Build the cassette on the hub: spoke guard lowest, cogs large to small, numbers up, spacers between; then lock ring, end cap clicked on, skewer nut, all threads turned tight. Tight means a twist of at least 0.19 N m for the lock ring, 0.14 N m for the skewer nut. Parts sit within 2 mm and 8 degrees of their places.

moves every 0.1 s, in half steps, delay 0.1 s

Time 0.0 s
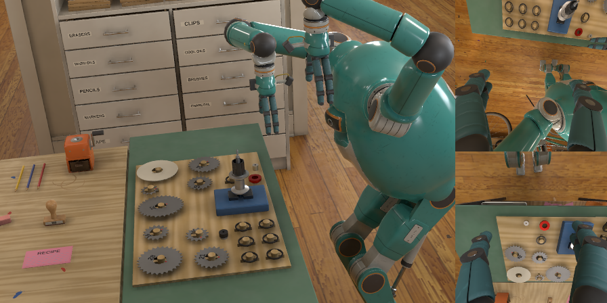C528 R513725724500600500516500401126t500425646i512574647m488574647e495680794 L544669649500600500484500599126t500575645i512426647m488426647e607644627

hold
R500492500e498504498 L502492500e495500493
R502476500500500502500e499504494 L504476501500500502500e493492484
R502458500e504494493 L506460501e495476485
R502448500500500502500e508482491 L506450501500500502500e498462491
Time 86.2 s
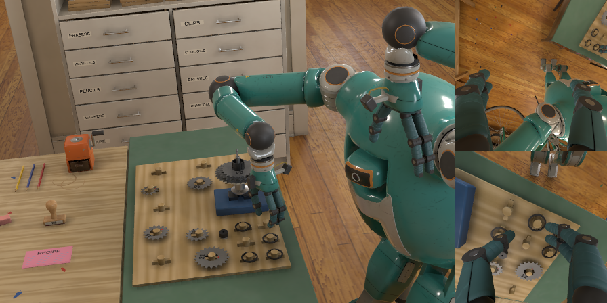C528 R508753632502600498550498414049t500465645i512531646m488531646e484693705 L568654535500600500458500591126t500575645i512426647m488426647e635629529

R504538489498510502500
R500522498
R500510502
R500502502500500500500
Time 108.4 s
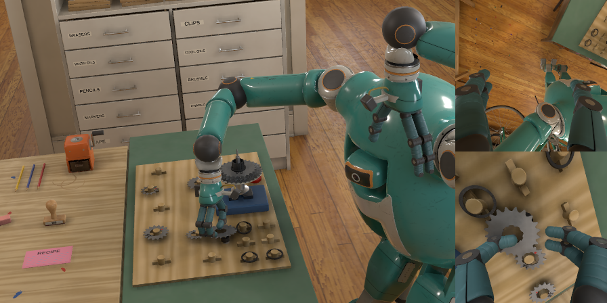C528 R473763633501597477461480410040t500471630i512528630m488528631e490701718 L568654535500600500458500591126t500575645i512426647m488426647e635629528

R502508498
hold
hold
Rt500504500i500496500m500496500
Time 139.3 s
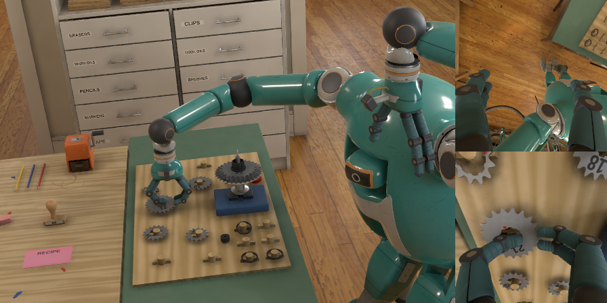C528 R440764677500600500600500510020t500479629i512517631m488516631e495703727 L568654535500600500458500591126t500575645i512426647m488426647e635629528

hold
hold
hold
hold
Rt500505498i500496499m500496498
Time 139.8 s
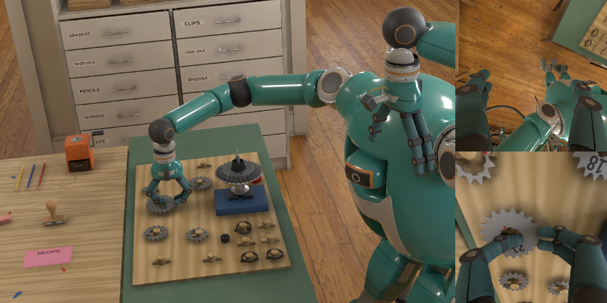C528 R440764677500600500600500510020t500479629i512516631m488516631e495703727 L568654535500600500458500591126t500575645i512426647m488426647e635629528

R500498498t500502499i500499499m500499499
Rt500499500i500501500m500501500
R500498500t500497500i500503500m500503500
R500490500t500496500i500505500m500506500
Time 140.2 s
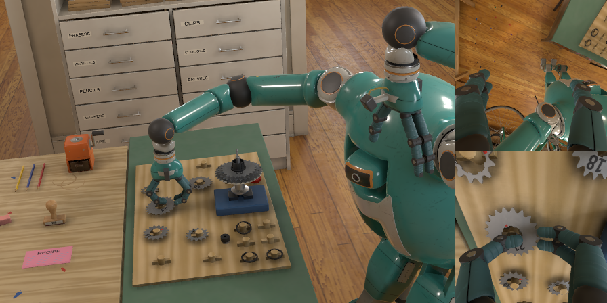C528 R440764677500600500600500510021t500479629i512517631m488516631e494703727 L568654535500600500458500591126t500575645i512426647m488426647e635629528

R500478500t500498500
R500462500
R500452500t500501500m500501500
R500454500
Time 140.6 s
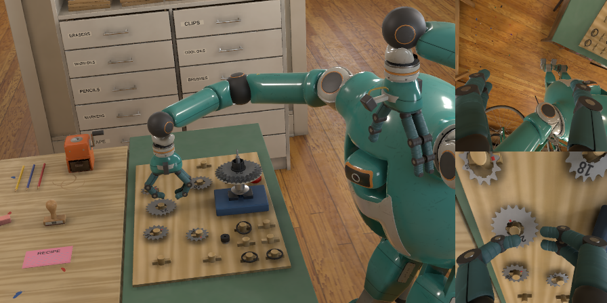C528 R440758677500600500600500510028t500476629i512521631m488522631e494701727 L568654535500600500458500591126t500575645i512426647m488426647e635629528

R500464500
R500482500
R500494500
hold
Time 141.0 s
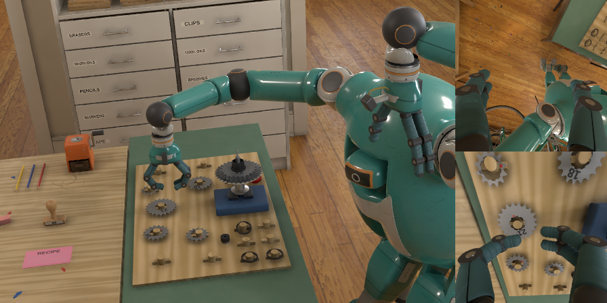C528 R440751677500600500600500510028t500477629i512521631m488522631e494698728 L568654535500600500458500591126t500575645i512426647m488426647e635629528

hold
Rt500500501i500501500
Rt500490506i500510506m500510506
Rt500464512i500537513m500536513
Rt500437504i500564506m500564505
Rt500435491i500567492m500567492
Ri500545486m500545486
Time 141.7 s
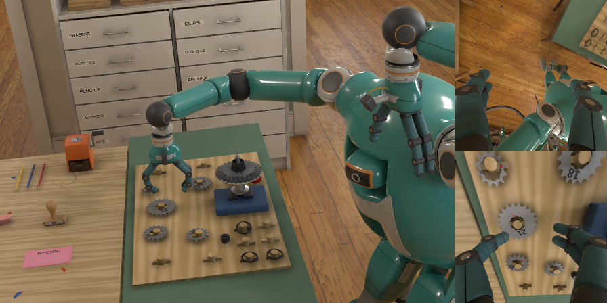C528 R440751677500600500600500510093t500445642i512555644m488554644e494698728 L568654535500600500458500591126t500575645i512426647m488426647e635629528

Rt500479488i500522488m500522488
Rt500491494i500509494m500509494
hold
R498500500t500504504i500494503m500494503
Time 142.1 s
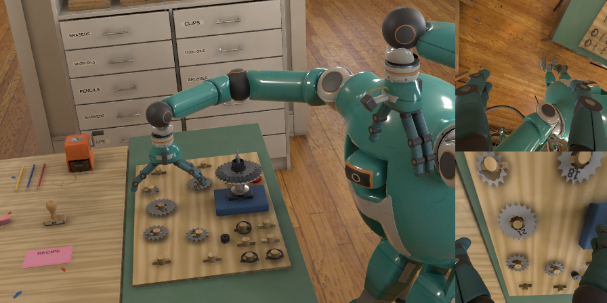C528 R440751677500600500600500510126t500400627i512600630m488600630e494698728 L568654535500600500458500591126t500575645i512426647m488426647e635629528

R488502498t500512510i500487508m500487508
R478506495t500512510i500487508m500487508
R468518495500500498500t500512509i500488508m500488508
R464530495501502496500t500512509i500488509m500487509
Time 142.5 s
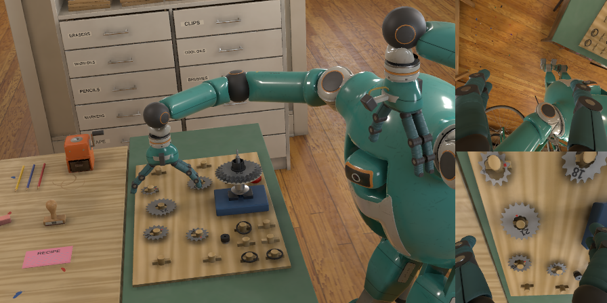C528 R438752676500600500600500510126t500408634i512591636m488591636e493698726 L568654535500600500458500591126t500575645i512426647m488426647e635629528

R475534495t500512508i500489508m500488508
R490532498t500512507i500488507m500488507
R498522500t500512504i500485504m500487504
R500514500t500510502i500485502m500487502
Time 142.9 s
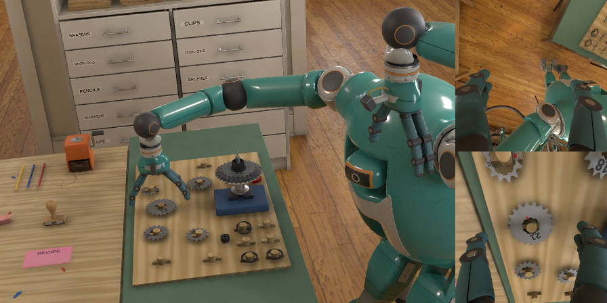C528 R432759675502600500600498509126t500421644i512578645m488578645e490702720 L568654535500600500458500591126t500575645i512426647m488426647e635629528

Ri500488500m500488500
Ri500489500m500489500
Rt500502500i500490500m500489500
Rt500509500i500496500m500495500
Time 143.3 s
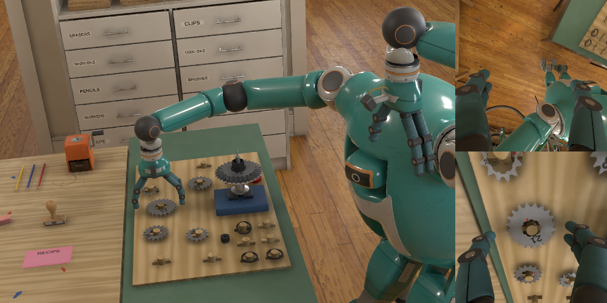C528 R432760675502600500600498509113t500431646i512561647m488562647e491703720 L568654535500600500458500591126t500575645i512426647m488426647e635629528

Rt500510500i500496500m500495500
Rt500511500
Rt500499500m500497500
Rt500502500i500494500m500494500
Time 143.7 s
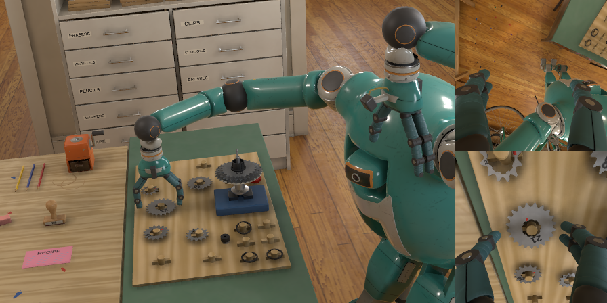C528 R432760675502600500600498509097t500441646i512555647m488555647e491703720 L568654535500600500458500591126t500575645i512426647m488426647e635629528

Rt500502500i500499500m500499500
Rt500502500i500499500m500499500
Rt500503499i500502500m500503500
hold
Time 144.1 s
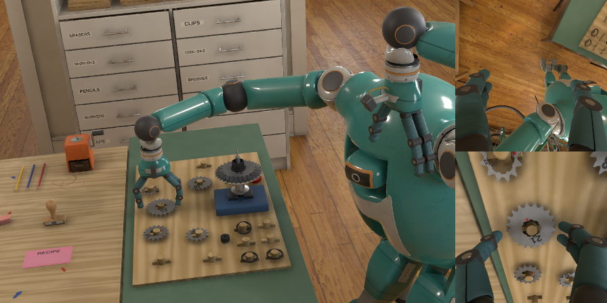C528 R432760675502600500600498509092t500444646i512553647m488553647e491703720 L568654535500600500458500591126t500575645i512426647m488426647e635629528

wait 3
R500506502
R501512504
R502514502
R500514500
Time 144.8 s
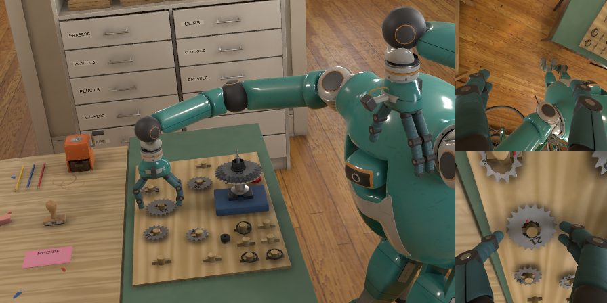C528 R432762676502600500600498509091t500445645i512553647m488554647e491703720 L568654535500600500458500591126t500575645i512426647m488426647e635629528

R500512500
R500510500
hold
hold
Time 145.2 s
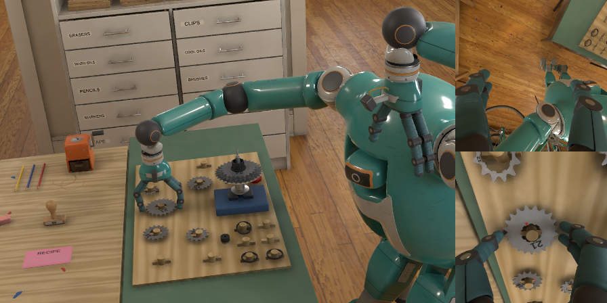C528 R432764676502600500600498509091t500445645i512553647m488554647e491705720 L568654535500600500458500591126t500575645i512426647m488426647e635629528

Rt500503500i500497500m500497500
Rt500504501i500498500m500498500
R500500502500502500500t500503500i500498500m500497500
Rt500502500i500499500
R500500500t500505500i500496500m500496500
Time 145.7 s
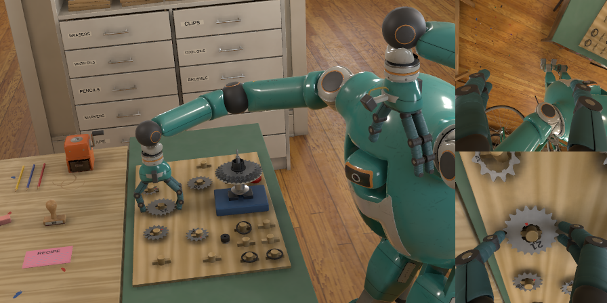C528 R432765676502600500600498508086t500448646i512552647m488552647e491705720 L568654535500600500458500591126t500575645i512426647m488426647e635629528

Rt500499500i500499500m500499500
Rt500503500i500496500m500496500
Rt500506500i500494500m500494500
Rt500507500m500493500
Rt500507500i500494500m500494500
Rt500507500i500494500m500494500
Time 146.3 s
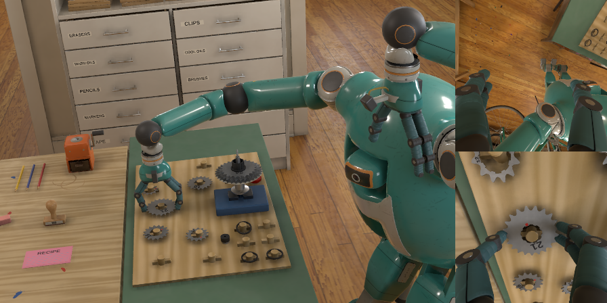C528 R432765676502600500600498508079t500452646i512548647m488547647e491705720 L568654535500600500458500591126t500575645i512426647m488426647e635629528

Rt500508500
Ri500493500m500493500
R500498500
R500484500
R502466500
R510438500500504500500
R522414501500508500500
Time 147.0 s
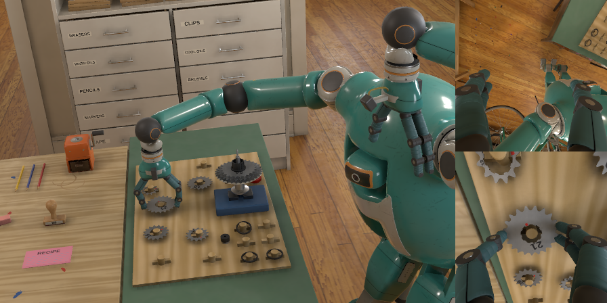C528 R432761676502600500600498508079t500452646i512547647m488547647e491703720 L568654535500600500458500591126t500575645i512426647m488426647e635629528

R545404501500510500500
R565406501500514498500e520450543
R579412502500516498500
R589416502498516500500
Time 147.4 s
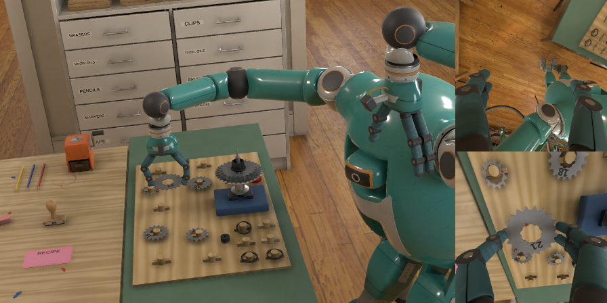C528 R442741676502600500600498500079t500451646i512547647m488547647e493694727 L568654535500600500458500591126t500575645i512426647m488426647e635629528

R596424502498516498500
R598428502500516498500
R602434503500516498500
R604442503498516498500
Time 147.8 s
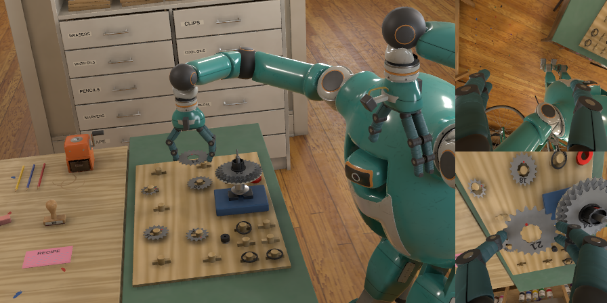C528 R463724677501600500599499488079t500451646i512547647m488547647e501683738 L568654535500600500458500591126t500575645i512426647m488426647e635629528

R602464503499514496500
R594490501499512496500
R571524501498510498500
R545552499498510498500
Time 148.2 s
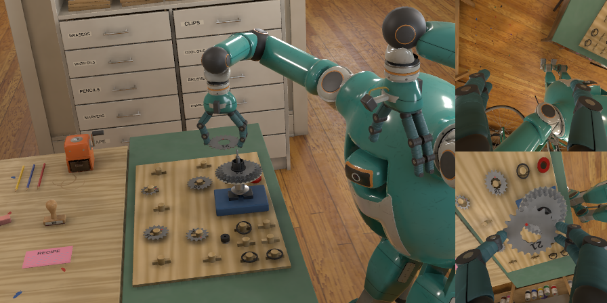C528 R485716677501600500597499477079t500451646i512547647m488547647e510672745 L568654535500600500458500591126t500575645i512426647m488426647e635629528

R520560500e515488507
R506552501e505500503
R500534500e502504502
R500520498
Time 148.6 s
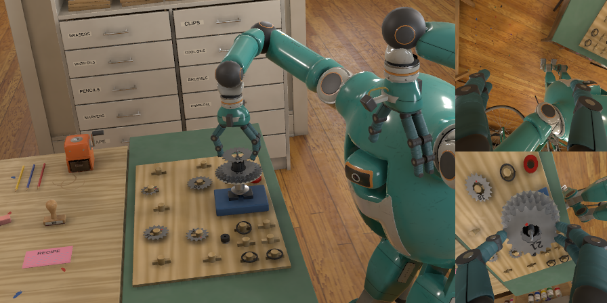C528 R491728677502600500596498473079t500451646i512547647m488547647e514670748 L568654535500600500458500591126t500575645i512426647m488426647e635629528

R500508500
hold
R500500500
hold
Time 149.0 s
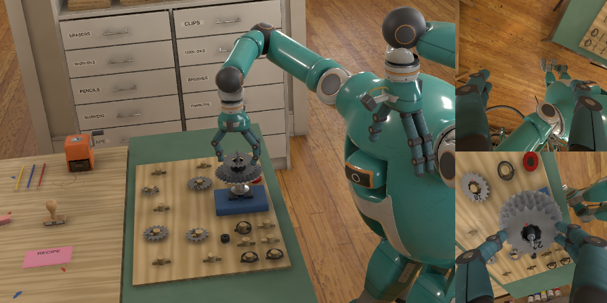C528 R491731677502600499596498473079t500451646i512547647m488547647e514670748 L568654535500600500458500591126t500575645i512426647m488426647e635629528

hold
R500502498
R502504498500500502500
R502504502
R497502504
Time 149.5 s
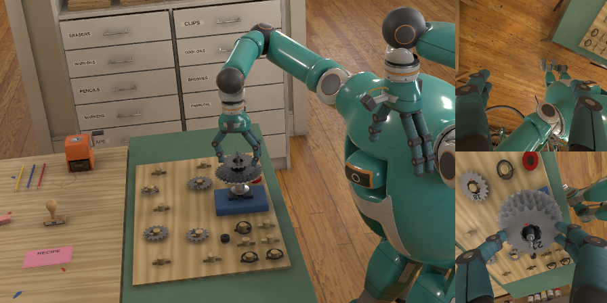C528 R491731677502600499596498473079t500451646i512547647m488547647e514671748 L568654535500600500458500591126t500575645i512426647m488426647e635629528

R496500501
R496500497
R499500496
R503500496
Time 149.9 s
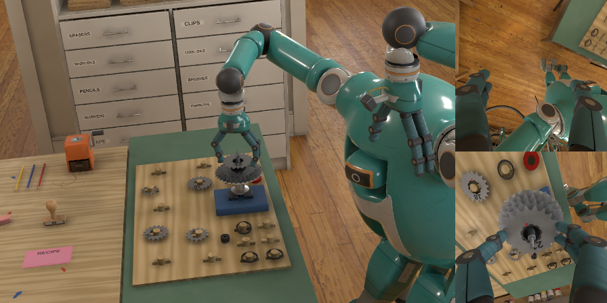C528 R491732677502600499596498473079t500451646i512547647m488547647e514671748 L568654535500600500458500591126t500575645i512426647m488426647e635629528

R504500501
R504500503
R500500502
R496500501
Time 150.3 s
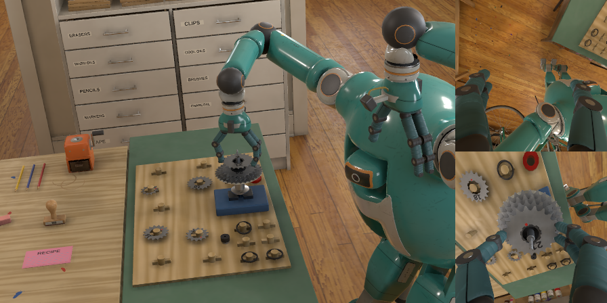C528 R491732677501600499596498473079t500451646i512547647m488547647e514670748 L568654535500600500458500591126t500575645i512426647m488426647e635629528

R496502497
R499502496
R502500498
R504500501
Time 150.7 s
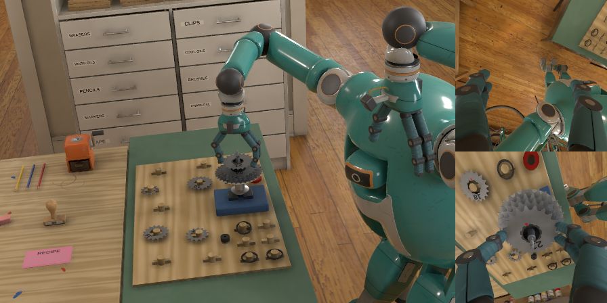C528 R491732677502600499596498473079t500451646i512547647m488547647e514671748 L568654535500600500458500591126t500575645i512426647m488426647e635629528

R502502502
R498502502
R498506500
R500510500
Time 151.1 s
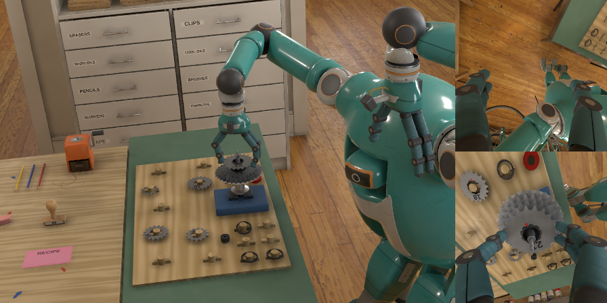C528 R491732677501600499596498473079t500451646i512547647m488547647e514671748 L568654535500600500458500591126t500575645i512426647m488426647e635629528

R500514500
R500514500t500506500i500496500m500496500
Rt500502500i500499500m500499500
R500502500t500499500i500501500m500501500
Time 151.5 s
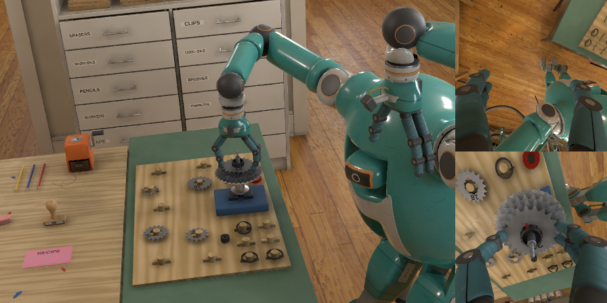C528 R491735677502600499596498473079t500451646i512547647m488547647e514672748 L568654535500600500458500591126t500575645i512426647m488426647e635629528

Rt500498500i500502500m500502500
Rt500497500i500503500m500503500
Rt500497500i500503500m500503500
Rm500503500
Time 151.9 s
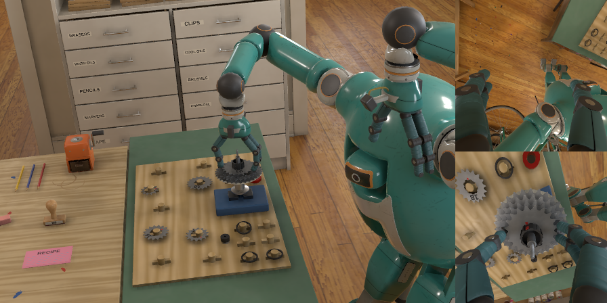C528 R491735677501600499596498473085t500448646i512550647m488550647e514672748 L568654535500600500458500591126t500575645i512426647m488426647e635629528

hold
Ri500501500
R500498500
hold
R500498500
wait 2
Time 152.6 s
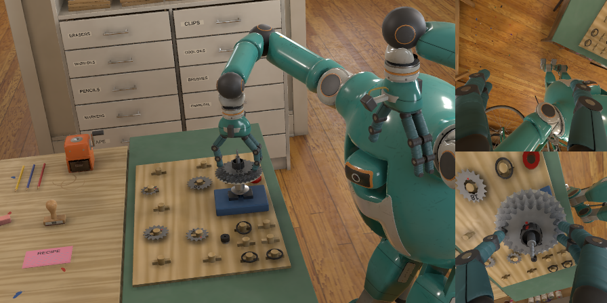C528 R491735677501600499596498473088t500447646i512551647m488551647e514672748 L568654535500600500458500591126t500575645i512426647m488426647e635629528

hold
R500484500
R500466498500502500500t500505500i500496500m500496500
R501444494500508500500t500513500i500489500m500488500
R501432486500514500500i500488500
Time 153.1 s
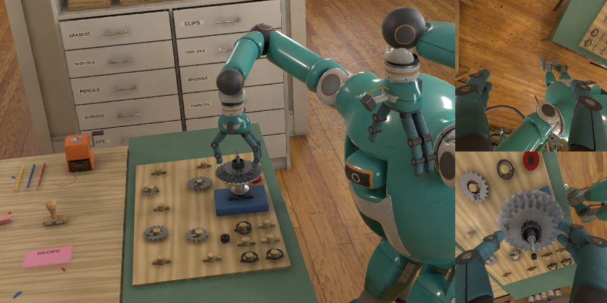C528 R491731677501600499596498473086t500448646i512551647m488551647e514671748 L568654535500600500458500591126t500575645i512426647m488426647e635629528

R503442458500520498500i500488500m500488500
R505462426500526498500t500504500i500489500m500489500
R505488401502530498500t500503500i500495500m500495500e404558404
R505514387502532498500t500504500i500495500m500495500e415536390
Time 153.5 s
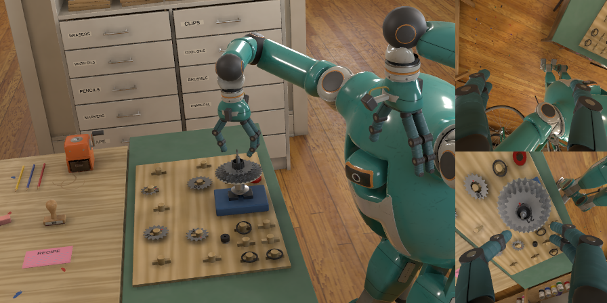C528 R492719668502600499591498458061t500459646i512537647m488537647e503678740 L568654535500600500458500591126t500575645i512426647m488426647e635629528

R510536386500534500500t500505500e431534389
R511552390500536500500t500505500e448530399
R509566398500536500500t500503499i500497499m500497499e462526408
R506572403498536502500t500506499i500495499m500495499e473534413
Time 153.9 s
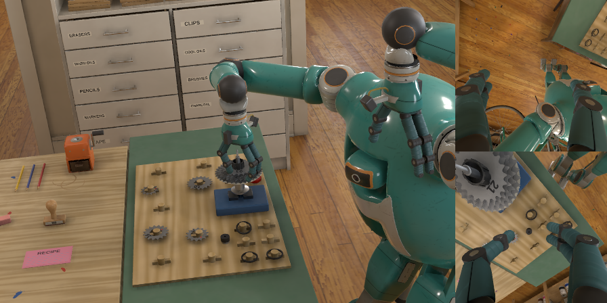C528 R493726643502600500577498436051t500464646i512533647m488533647e487686716 L568654535500600500458500591126t500575645i512426647m488426647e635630528

R507580407498534500500t500501500i500500499m500501500
R507578418498532500500i500501500m500502500
R502548449498520502500
Rm500501500
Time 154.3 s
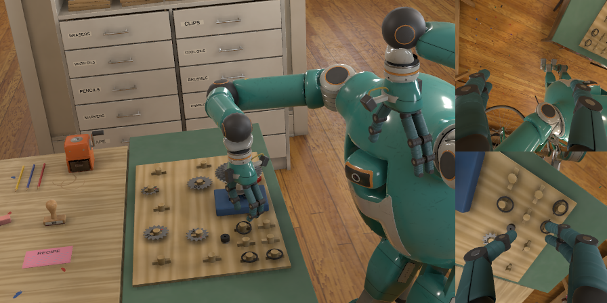C528 R494742623502600499558498419047t500467645i512531646m488531646e482695696 L568654535500600500458500591126t500575645i512426647m488426647e635629528

R500502502498502500500
hold
hold
Re497478504
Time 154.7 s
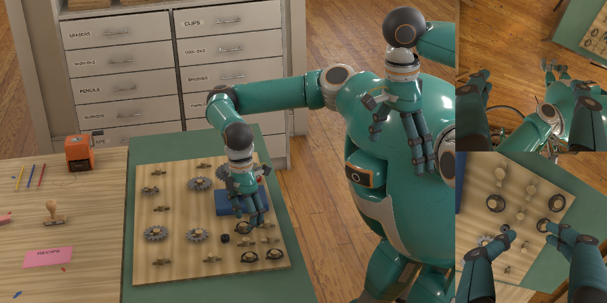C528 R494744621502600498555498417048t500467646i512531646m488532646e482696695 L568654535500600500458500591126t500575645i512426647m488426647e635629528

Re497456504
Re498450502
R498498500e500452502
Re500462500
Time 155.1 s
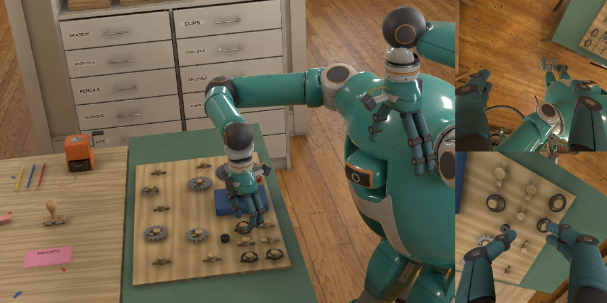C528 R494744621501600498555498417048t500467646i512531646m488532646e482689695 L568654535500600500458500591126t500575645i512426647m488426647e635629528

hold
hold
hold
R502538470500512500500
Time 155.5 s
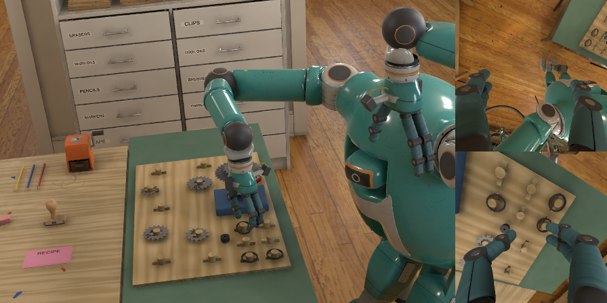C528 R494744621502600498555497417048t500467646i512531646m488532646e482684695 L568654535500600500458500591126t500575645i512426647m488426647e635629528

R504572442500524500500
R504574450500520500500
R502554472500510502500
R502534490
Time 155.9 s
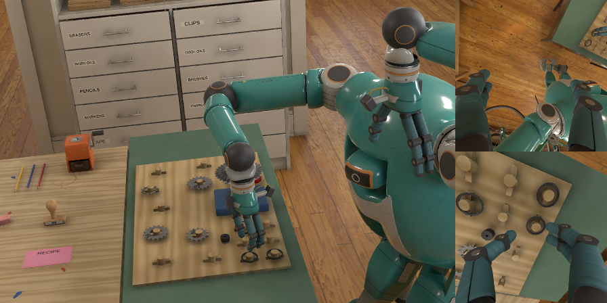C528 R494756612502600498545497411048t500467646i512531646m488532646e481691686 L568654535500600500458500591126t500575645i512426647m488426647e635629528

R503518496
R500510500
hold
hold
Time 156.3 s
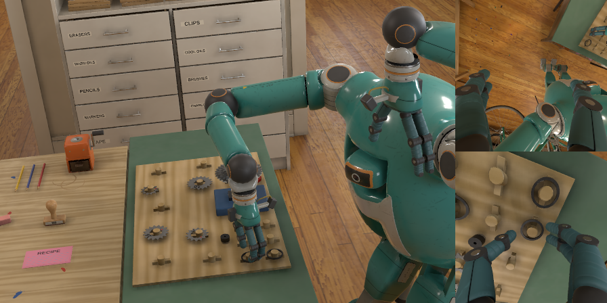C528 R495761611501600498544498410048t500467646i512531646m488532646e482694684 L568654535500600500458500591126t500575645i512426647m488426647e635629528

R500498500
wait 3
R500502500
R500508498
R500512498
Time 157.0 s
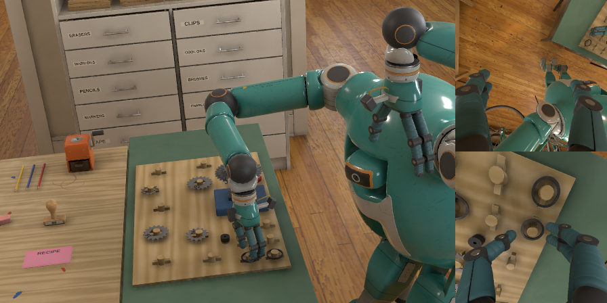C528 R495761611501600498544498410048t500467646i512531646m488532646e482694685 L568654535500600500458500591126t500575645i512426647m488426647e635629528

R500510498
R500510500
R500512500
R500512500
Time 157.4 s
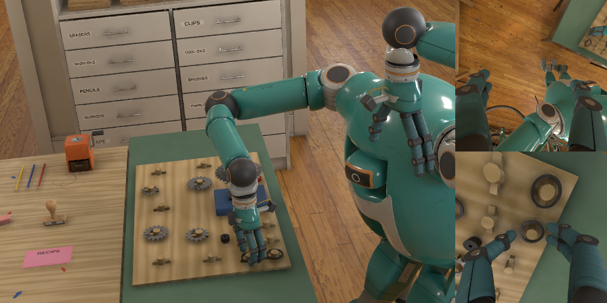C528 R495764611501600498544498410048t500467646i512531646m488532646e482696684 L568654535500600500458500591126t500575645i512426647m488426647e635629528

R500510500
R500508500
R500500500
hold
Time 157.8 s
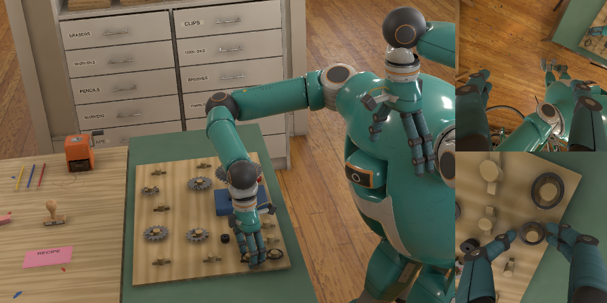C528 R494765611501600498544498410048t500467645i512531646m488532646e482697684 L568654535500600500458500591126t500575645i512426647m488426647e635629528

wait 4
Rt500502500i500498500m500498500
R500498500i500499500m500499500
Rt500506499i500496500m500496500
Rt500507499i500495500m500495500
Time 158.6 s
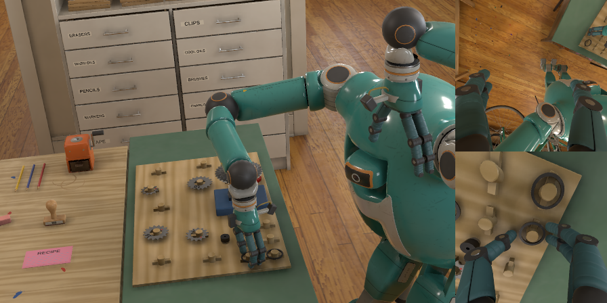C528 R494765611501600498544498410046t500468646i512531646m488531646e482697684 L568654535500600500458500591126t500575645i512426647m488426647e635629528

Rt500507499
Rt500504500i500496500m500496500
Rt500498500i500501500m500496500
Rt500501500i500498500m500499500
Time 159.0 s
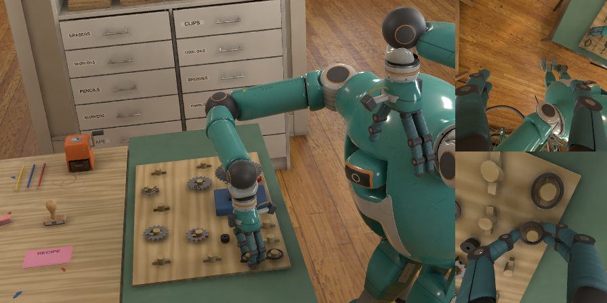C528 R494765610501600498544498410037t500474645i512527646m488527646e482697684 L568654535500600500458500591126t500575645i512426647m488426647e635629528

Rt500505499i500496499m500497499
Rt500505499i500497499m500499499
Rt500503500i500498500m500499500
hold
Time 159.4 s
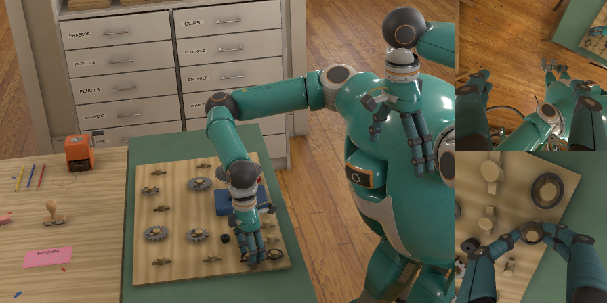C528 R494765610501600498544498410036t500474645i512527646m488526646e482697684 L568654535500600500458500591126t500575645i512426647m488426647e635629528

Rt500503499i500497500
Rt500504499i500496499m500497499
R500498500
R500484500t500504499
